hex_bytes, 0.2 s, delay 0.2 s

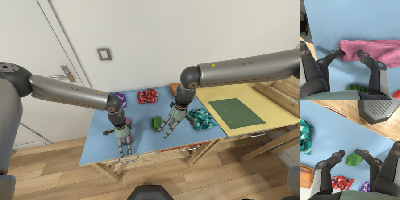R 144 488 317, 0 100 0, -79 0 -61, 24, tips 0 -22 145, 23 102 129, 0 20 147, -23 102 129. L -158 613 295, 0 100 0, -27 0 96, 35, tips 0 27 145, 23 -103 129, 0 -25 146, -23 -100 131. Base. Camera 1413, 0 69 73, 100 0 0

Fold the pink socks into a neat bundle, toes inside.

800800800800800800CE4800800800800800800800800800800800800800800800800800800C618007C97FD80080080080082D80180080380F800800800
